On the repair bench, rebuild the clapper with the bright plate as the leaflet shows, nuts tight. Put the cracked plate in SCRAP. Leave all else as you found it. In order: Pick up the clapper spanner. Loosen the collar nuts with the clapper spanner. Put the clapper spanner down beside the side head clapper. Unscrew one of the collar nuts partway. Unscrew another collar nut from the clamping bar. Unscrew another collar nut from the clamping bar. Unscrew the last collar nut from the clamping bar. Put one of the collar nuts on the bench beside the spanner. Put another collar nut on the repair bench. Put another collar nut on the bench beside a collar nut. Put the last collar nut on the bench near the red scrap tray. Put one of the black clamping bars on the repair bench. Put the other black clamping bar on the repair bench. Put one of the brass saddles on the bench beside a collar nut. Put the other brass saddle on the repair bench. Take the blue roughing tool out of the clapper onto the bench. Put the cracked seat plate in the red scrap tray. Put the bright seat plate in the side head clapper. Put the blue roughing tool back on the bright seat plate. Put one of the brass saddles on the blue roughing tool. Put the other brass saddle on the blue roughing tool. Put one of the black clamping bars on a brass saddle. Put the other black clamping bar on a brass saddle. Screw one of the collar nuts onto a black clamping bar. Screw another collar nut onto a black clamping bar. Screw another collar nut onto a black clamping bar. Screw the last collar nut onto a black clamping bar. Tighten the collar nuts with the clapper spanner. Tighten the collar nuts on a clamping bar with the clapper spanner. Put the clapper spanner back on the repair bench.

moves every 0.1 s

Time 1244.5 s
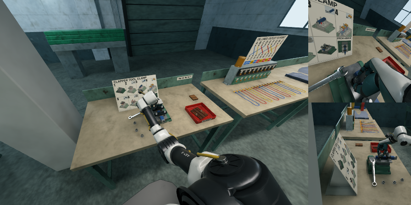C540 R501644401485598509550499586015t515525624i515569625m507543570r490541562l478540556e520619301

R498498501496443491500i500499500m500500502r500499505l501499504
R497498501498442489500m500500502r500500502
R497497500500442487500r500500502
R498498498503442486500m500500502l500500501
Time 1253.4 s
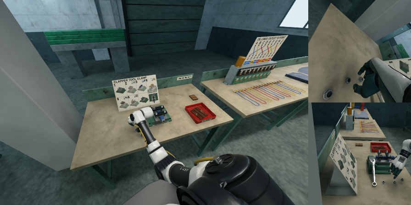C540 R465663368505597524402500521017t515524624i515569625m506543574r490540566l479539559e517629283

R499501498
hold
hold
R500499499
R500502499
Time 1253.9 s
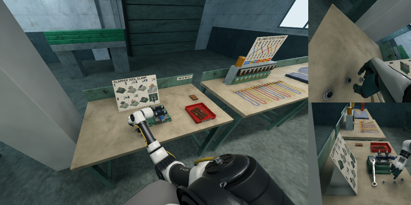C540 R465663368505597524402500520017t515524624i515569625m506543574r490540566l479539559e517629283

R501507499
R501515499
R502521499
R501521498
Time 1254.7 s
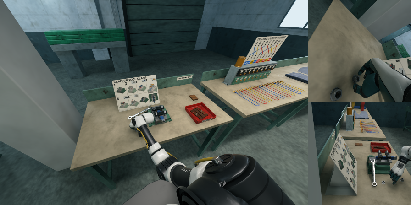C540 R466674368505597524402500520017t515524624i515569625m506543574r490540566l479539559e519630282

hold
hold
Rt500504500i499495500
hold
Rt500504500i500495500
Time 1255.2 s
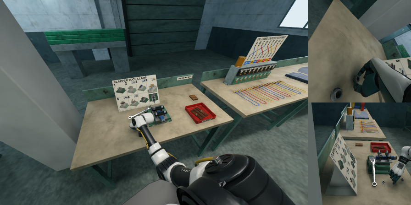C540 R466675368505597524402500520012t515528624i515565625m506543574r490540566l479539559e519630282

Rt501504500i501494500
Rt500503500
Rt500503500i500494500
Ri500496499
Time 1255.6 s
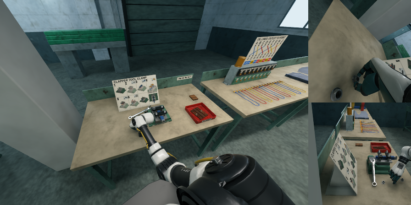C540 R466675368505597524402500520008t515530624i515561626m506543574r490540566l479539559e519630282

Rt501508498i502491497m500500498r500500498l500500499
Rt501514496i502486495m500500497r500500497l500500497
Rt501516495i502486495m500500497l501500497
Rt501517495i502485495m500500497r500500497
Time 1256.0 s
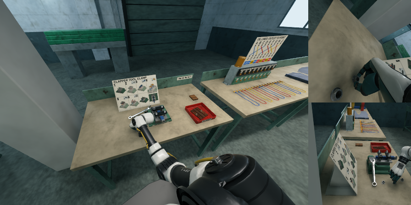C540 R466675368505597524402500520006t515531624i516560625m506544572r490540563l479539557e519630282

R499496499m500500497r500500497l501501498
R500492499t502516495m500500497l500500498
R500482499i503484494m500500497r500500497l500500498
R502473500m500500497l500500498
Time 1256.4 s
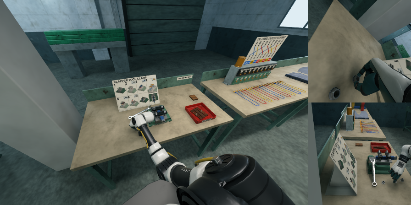C540 R466671368505597524402500520006t515531624i516560626m507544568r490540560l479540554e519630282

R506461504500501499500
R511454508500502499500m500500497r500501497l500501498
R516449511500503500500
R519449513500504500500t501515495m500500497
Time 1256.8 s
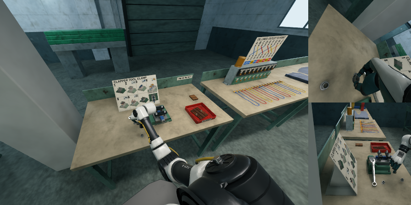C540 R471653372506597524403500523006t515531624i516560626m507544565r490541557l478541552e520628286

R523449516500505500500
R525451518499505500500m500501498r500501499l500501499
R529455520499505500500
R532460522500505500500
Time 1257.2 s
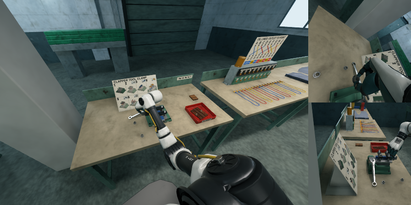C540 R481636379507597523405500530006t515531624i516560626m507545562r490542556l478542551e527624297

R536471525500506500500r499501499
R539482528500507500500
R542495530500508500500
R542505529501508500500
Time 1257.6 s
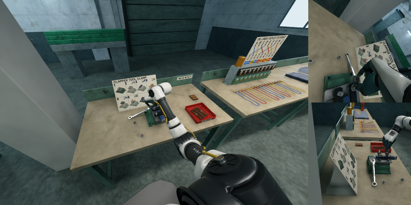C540 R497631391509597522408500539006t515531624i516560626m507545562r489542556l478542551e539617306

R543510529501508500500
R542511529500507500500
R540509528500507500500
R533507523501506500500
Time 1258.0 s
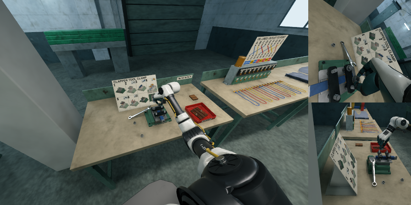C540 R513635403511597521412500548006t515531624i516560626m507545562r489542556l478542551e550612310

R522506514501504500500
R510506506
hold
R500500499
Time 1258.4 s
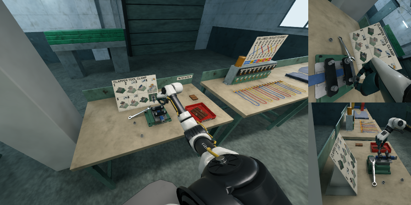C540 R517638406512597521413500550006t515531624i516560626m507545562r489542556l478542551e552610311

hold
hold
R499500499
R499502500
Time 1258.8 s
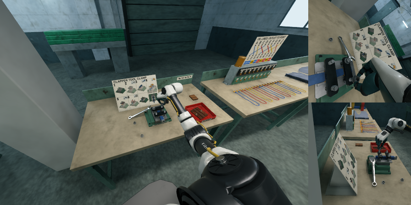C540 R517638406512597521413500550006t515531624i516560626m507545562r489542556l478542551e552610311

R499505500
R499506500t502516495r500501500
R499507499
R499506499
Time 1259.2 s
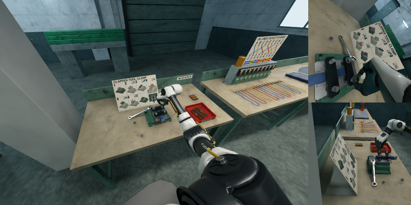C540 R517641406512597521413500550006t515531624i516560625m507545562r490543556l478542551e551611311

R500506499
R500504499
hold
hold
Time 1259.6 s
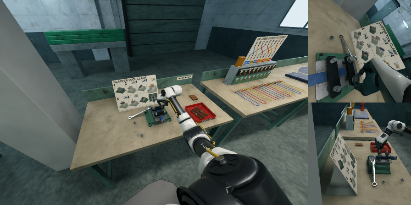C540 R517643407512597521413500550006t516531624i516559625m507545562r490543556l478542551e551611311

R500500501494521505500
R501499502488542511500
R501499502487555514500
R501500501491555513500
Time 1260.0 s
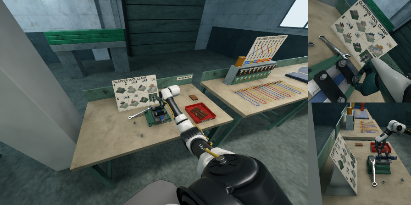C540 R517643407504600503451500587007t515530624i516559625m507545562r490543556l478542551e548613310

R501500500495555513500
R501500499498555513500t504516495i502486495
R500500498501557513500
R500500498503558512500
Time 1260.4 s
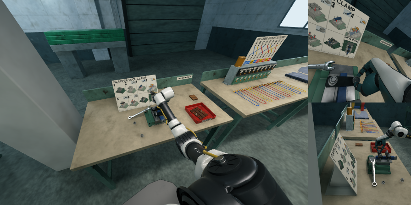C540 R518643407488599503523499597007t513530624i516559625m507545562r490543556l478542551e541617307

R499500498504558509500
R497500498505559507500
R496500498505558504500
R495500499504558502500t507517495i502487495
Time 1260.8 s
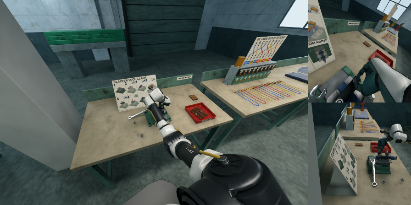C540 R518643407488597520585500553006t512530624i516559625m507545562r490543556l478542551e526616307

R495499499502551501500
R495499500501540500500
R497499501501531499500
R497499502501529500500
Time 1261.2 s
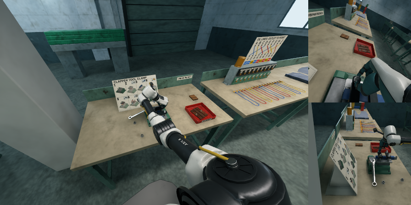C540 R518643406500597524600500503006t513532623i516560625m507545562r490543556l478542551e514604315

R498499501501522500500
R498498501500512500500
Rt509515496i502484495
hold
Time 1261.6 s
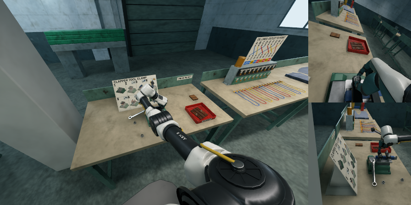C540 R518643406503597524599499488005t514533624i516561626m507545562r490543556l478542551e510594320

hold
R499498499501495500500t505510497i501488496
R499498498501489500500t501503499i501496499
R500498498501478500500t498499500i500501500
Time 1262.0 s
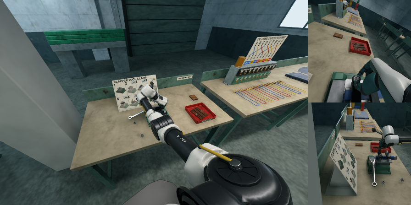C540 R517643406501597524600499497007t515532624i515562626m507545562r490543556l478542551e511598317

R501498499500469500500t498497500i500503500
R502498498500463500500t499494500i500506500m500500501
R502497499499456500500t500494500i500505499m500500502r500500503l500499501
R502497499498449499500t501497500m500499507r500498506l501498505
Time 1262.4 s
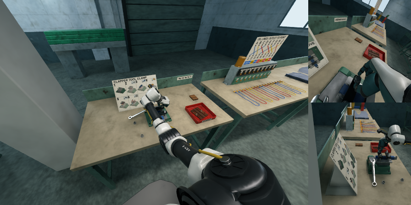C540 R518643405489597520587500549015t514526624i515568625m507545564r490543558l478541552e521613308

R502497501497444497500i500501500r501496505l500499504
R501497501496443495500i500499500m500500506r500498505l500500504
R499497502496442492500i500499500m500500502r500499504l501499504
R498497501496442490500m500500502r500501503
